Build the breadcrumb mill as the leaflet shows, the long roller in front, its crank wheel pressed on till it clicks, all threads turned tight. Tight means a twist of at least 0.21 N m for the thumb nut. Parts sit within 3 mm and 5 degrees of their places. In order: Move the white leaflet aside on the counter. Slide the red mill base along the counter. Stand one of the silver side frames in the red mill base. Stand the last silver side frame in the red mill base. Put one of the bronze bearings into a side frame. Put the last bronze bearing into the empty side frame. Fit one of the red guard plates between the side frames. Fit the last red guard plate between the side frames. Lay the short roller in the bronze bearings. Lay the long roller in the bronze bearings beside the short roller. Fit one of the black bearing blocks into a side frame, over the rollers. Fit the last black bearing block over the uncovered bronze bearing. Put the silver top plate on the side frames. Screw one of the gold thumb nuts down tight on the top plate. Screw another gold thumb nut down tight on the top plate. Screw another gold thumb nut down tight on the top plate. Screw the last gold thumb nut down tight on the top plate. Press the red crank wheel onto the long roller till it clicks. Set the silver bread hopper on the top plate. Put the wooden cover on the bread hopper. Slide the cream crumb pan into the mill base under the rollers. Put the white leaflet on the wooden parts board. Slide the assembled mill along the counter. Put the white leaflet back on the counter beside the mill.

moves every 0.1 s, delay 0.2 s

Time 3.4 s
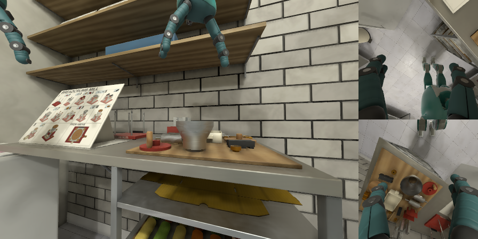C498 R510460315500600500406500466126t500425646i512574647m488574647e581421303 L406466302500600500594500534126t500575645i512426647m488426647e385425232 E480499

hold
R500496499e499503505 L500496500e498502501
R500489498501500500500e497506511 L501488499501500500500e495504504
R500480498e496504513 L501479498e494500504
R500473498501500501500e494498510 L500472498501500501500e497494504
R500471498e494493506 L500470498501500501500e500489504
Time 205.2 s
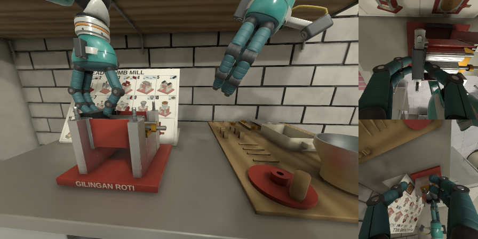C514 R522495312459590517460499408043t500470645i512530647m488530646e618454285 L454510319497600493599502489021t500519645i512481646m488481646e415460261 E480514

L500504500
L500504500
hold
L500500501
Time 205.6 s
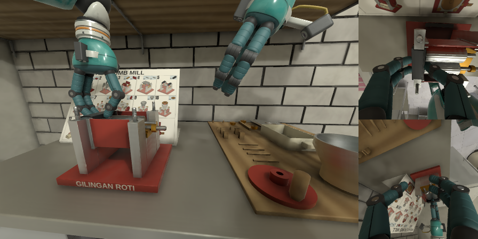C514 R522495312459590517460499408043t500470645i512530647m488530646e618454285 L454511319498600493599501489021t500519645i512481646m488481647e415460261 E480514

hold
hold
hold
hold
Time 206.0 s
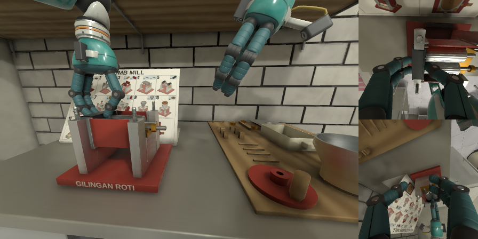C514 R522495312459590517460499408043t500470645i512530647m488530646e618454285 L454511319498600493599501489021t500519645i512481646m488481647e415460261 E480514

hold
R510502500 Lt500490497i500508498m500510496
R521504500500499499500 Lt500497499i500502499m500503499
R534507500499497498500 Lt500501500i500499500m500499500
R543510501498495496500 L500499500t500502500i500498500m500498500
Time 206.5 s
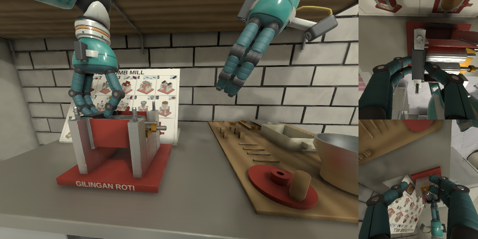C514 R528496312460590517461500408043t500470645i512530647m488530646e621453281 L454511319498600493599501489022t500520645i512480646m488481647e415460261 E480514

R551512501497493494500 L500491500t500503500i500497500m500497500
R555513501497491493500 L498483500500499500500t500504500i500496500m500495500
R558513500497490492500 L493479498499492500500t500513500i500487500m500487500
R558514500498489490500 L487482495497484500500t500521500i500480500m500480500
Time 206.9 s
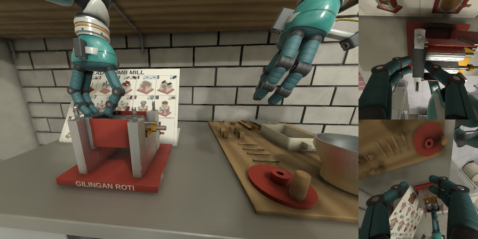C514 R551501312467594510471500404043t500470645i512530647m488530646e630448265 L454506319498600492600501490030t500523645i512476646m488477647e415458261 E480514

R559513501498488489500 L483486495496478500500t500526500i500474500m500475500e495486495
R558514501498488490500 L482490494495475499500t500528500i500472500m500472500e494487494
R558514500499488490500 L483493494495474499500t500528500i500474500m500472499e492493494
R559514500500489490500 L483495494495474498500t500526500i500476500m500478500
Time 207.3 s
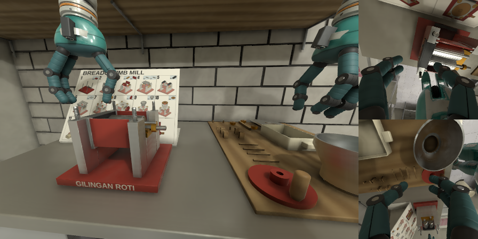C514 R576507312480598503488500401043t500470645i512530647m488530646e633443253 L447500317502599486597501524089t500554646i512447647m488448648e413453258 E480514

R557514500500490490500e502494484 L483498495495474498500t500518500i500483500m500485500
R555513501500490491500e502496486 L483496495495474497500t500509499m500490499
R548511501500492493500 L484497494496474497500
R540510500500494495500 L484499494496474497500t500500499
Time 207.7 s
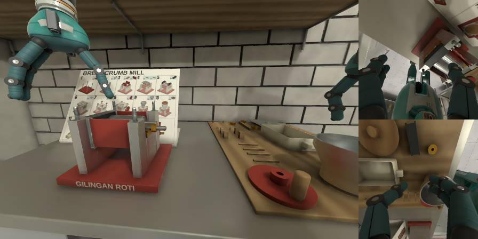C514 R601513312493600500503501400043t500470645i512530647m488530646e634440246 L440499314512598482581501559126t500575646i512426647m488427647e408453256 E480514

R529507499501496496500 L484497494497474496500m500499500
R519506499 L484498494497473496500
R509503500 L484498494497474496500i500500499
R503501501500500499500 L484498494498474495500
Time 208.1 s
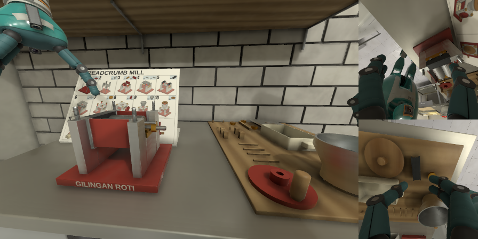C514 R612516312498600501508501400043t500470645i512530647m488530646e634438243 L434498312523596484556501583126t500575645i512426647m488425646e400454250 E480514

L483499494499474495500
L483498493499474495500t500500501
L482497493499474495500
L482497493500475495500
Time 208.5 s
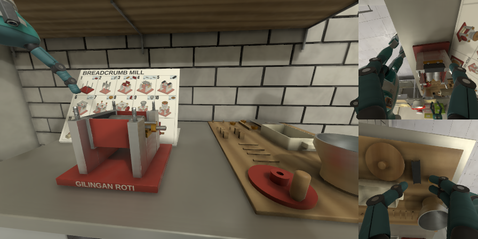C514 R613516312499600501508501400043t500470645i512530647m488530646e634438243 L427497310534594493520500598126t500575645i512426646m488426647e391455242 E480514

L483498493500478496500
L485499493500482496500
L488499495501487497500
L491500496501491498500
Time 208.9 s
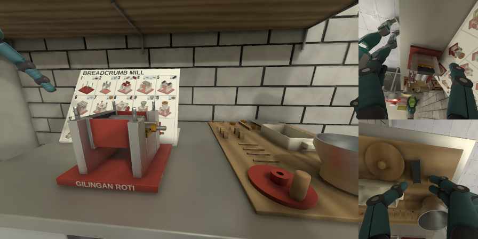C514 R613516312499600501508501400043t500470645i512530647m488530646e634438243 L420496307541591505487500599126t500575646i512426646m488426647e383455231 E480514

L495499498500495499500
hold
R500500500
hold
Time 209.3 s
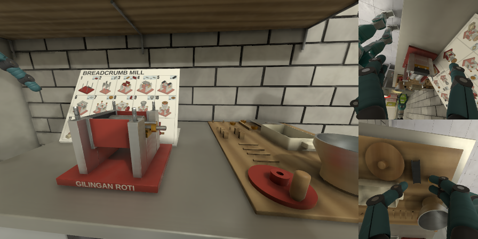C514 R612516312499600501508501400043t500470645i512530647m488530646e634438243 L418496306542590509479500598126t500575646i512426646m488426647e381455228 E480514

hold
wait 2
R501509502
R501518503
R501525503500499500500
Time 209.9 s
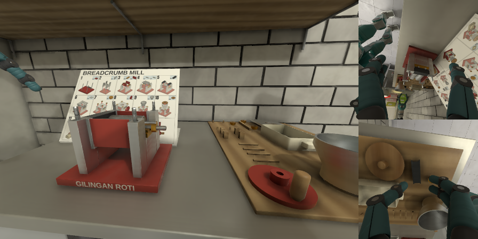C514 R613517313499600501508501400043t500470645i512530647m488530646e634438244 L418496306542590509479500598126t500575646i512426646m488426647e381455228 E480514

R501527502
R500526501
R500522500
R500518500
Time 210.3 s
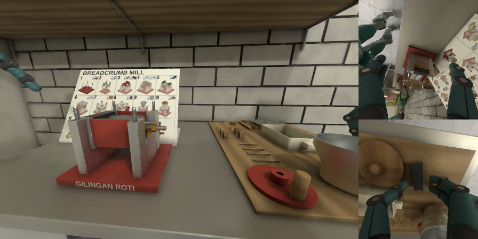C514 R613530314499600501509501400043t500470645i512530647m488530646e634441248 L418496306542590509479500598126t500575646i512426646m488426647e381455228 E480514

R500513500
R500507500
hold
R500500500500500499500
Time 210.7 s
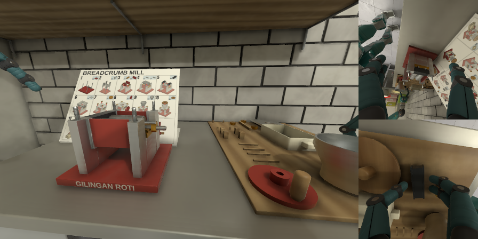C514 R613534314498600501509501400043t500470645i512530647m488530646e634442250 L418496306542590509479500598126t500575646i512426646m488426647e381455228 E480514

hold
hold
Rt500503501i500495500m500497501
Rt500504500i500494499m500496500
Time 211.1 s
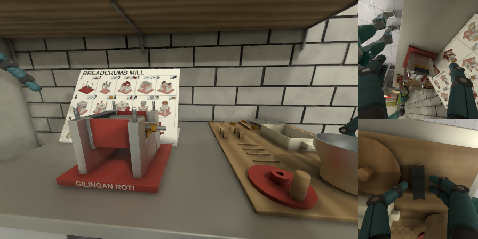C514 R613534314499600501509501400043t500470645i512530647m488530646e634442250 L418496306542590509479500598126t500575646i512426646m488426647e381455228 E480514

Rt500505500m500496500
Rt500505500i500494500m500495500
Rt500505500m500496500
Rt500505500i500496500m500496500
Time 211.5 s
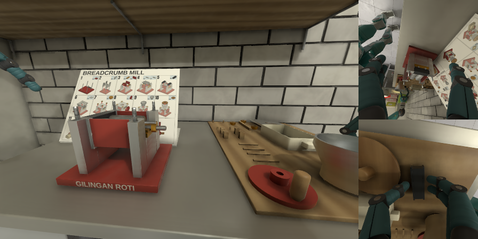C514 R613534314499600501509501400032t500475645i512523647m488525646e634442250 L418496306542590509479500598126t500575646i512426646m488426647e381455228 E480514

Rt500505500i500495500m500495500
Rt500505500i500495500
Rt500501500i500498500m500496500
Rt500499500i500500499m500499500
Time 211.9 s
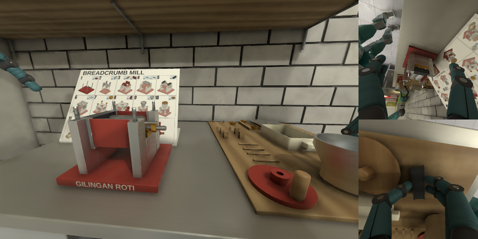C514 R613534314499600501509501400024t500479646i512520647m488520647e634442250 L418496306542590509479500598126t500575646i512426646m488426647e381455228 E480514

Rt500506498i500495498m500496499
Rt500513496i500490497m500493498
R500499500t500517493i500487496m500489496
R499491500
R496482501500499500500t500515494i500487496m500489496
R486478506500496500500
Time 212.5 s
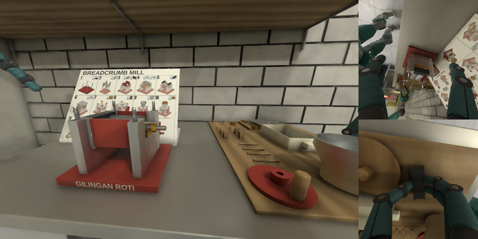C514 R613533314499600501509501400021t500482645i512519647m488520646e634442250 L418496306542590509479500598126t500575646i512426646m488426647e381455228 E480514

R475477511500493500500
R463477516500490500500
R456478518500487500500
R452479518500485500500
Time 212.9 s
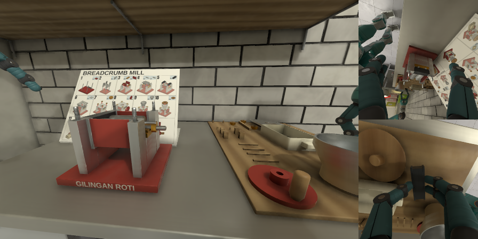C514 R605524317499600501516501401021t500482645i512519647m488519646e633443253 L418496306542590509479500598126t500575646i512426646m488426647e381455228 E480514

R450479517500484500500
R448481513500483500500
R447484509500483500500e483516538
R446486506500482500500
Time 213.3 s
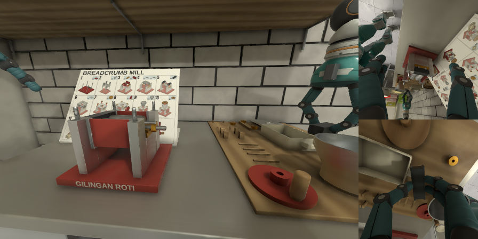C514 R584515324499600501537501407021t500482645i512519647m488519646e630451267 L418496306542590509479500598126t500575646i512426646m488426647e381455228 E480514

R445487503501481500500
R445489500500481500500
R445490498500481500500
R444491497500481500500
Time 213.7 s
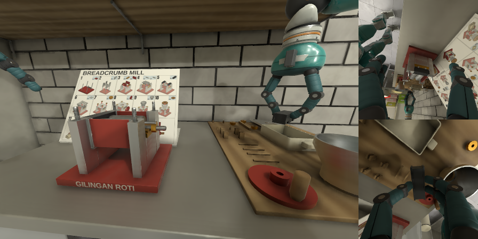C514 R558509326499600501564501423021t500482645i512519647m488519646e620457284 L418496306542590509479500598126t500575646i512426646m488426647e381455228 E480514

R444492496500481500500e461505532
R444493494500481500500
R445493493500481500500
R444494493500482501500
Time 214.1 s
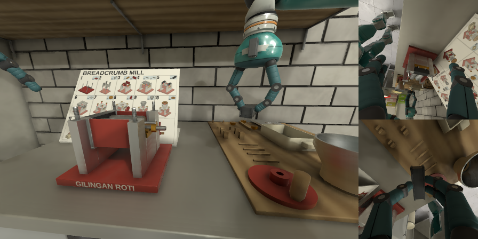C514 R537505324499600501581501441021t500482645i512519647m488519646e602460298 L418496306542590509479500598126t500575646i512426646m488426647e381455228 E480514

R444494493501482500500
R444494492501483500500e449497515
R445494492500485500500e450487510
R447494492500486500500e452486506
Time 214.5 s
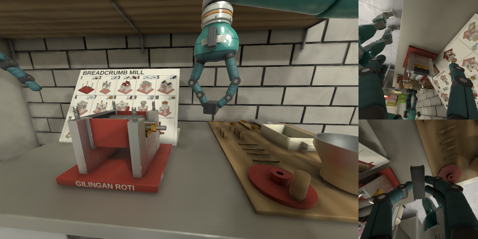C514 R513503321500600501594501465021t500482645i512519647m488519646e581461307 L418496306542590509479500598126t500575646i512426646m488426647e381455228 E480514

R451496493500488501500
R457495494500490501500
R466497496501493500500
R477501497501496500500
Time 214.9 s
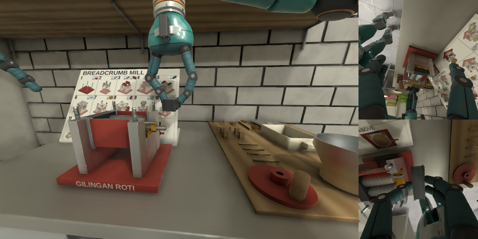C514 R490501318499600501599501484021t500482645i512519647m488519646e561457309 L418496306542590509479500598126t500575646i512426646m488426647e381455228 E480514

R486505498500498501500
R494504499
hold
hold
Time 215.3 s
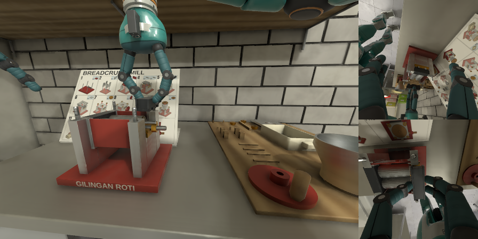C514 R481501317499600501599501490021t500482645i512519647m488519646e554457309 L418496306542590509479500598126t500575646i512426646m488426647e381455228 E480514

R500500500
hold
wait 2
R501501500501500502500
R502502499504500506500
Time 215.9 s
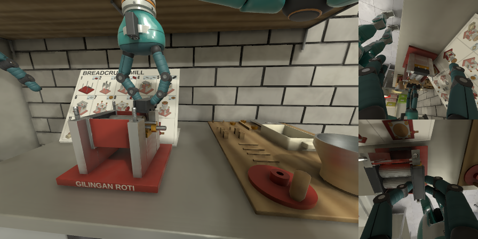C514 R481502317499600501599501490021t500482645i512519647m488519646e554458309 L418496306542590509479500598126t500575646i512426646m488426647e381455228 E480514

R502502499505500510500
R503502499506500511500
R502503500504501509500
R501505500
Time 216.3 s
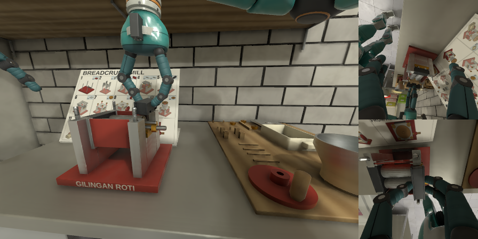C514 R482502317487599508599514490021t500482645i512519647m488519646e562459309 L418496306542590509479500598126t500575646i512426646m488426647e381455228 E480514

R500504500500500501500
R500503500
R500502499
R500501498
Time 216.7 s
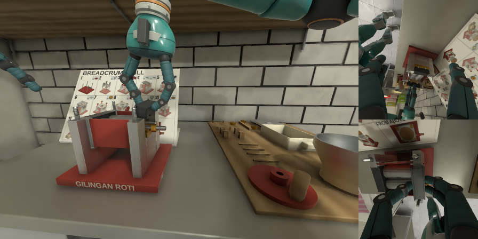C514 R482504317483598510598518490021t500482645i512519647m488519646e565461309 L418496306542590509479500598126t500575646i512426646m488426647e381455228 E480514

R500501498499500500500
R500501499497500500500
R500502501495500500500t500514495m500488496
R500503501494500501500
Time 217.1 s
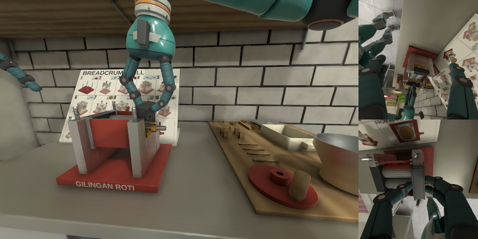C514 R482504316483598508598518490021t500482645i512519647m488519646e565461309 L418496306542590509479500598126t500575646i512426646m488426647e381455228 E480514

R500504501496500501500
R500503501498500500500
R499502501
R498501501
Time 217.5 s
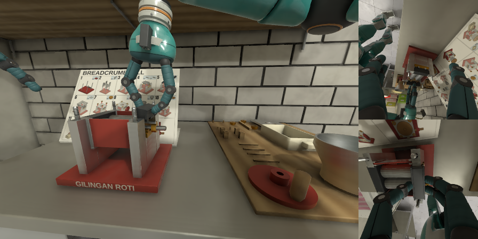C514 R482506317482598502598518489021t500481645i512519647m488519646e565463310 L418496306542590509479500598126t500575646i512426646m488426647e381455228 E480514

R497501500500500497500
R497500500500500492500
R496500500499500489500
R496501501499500487500
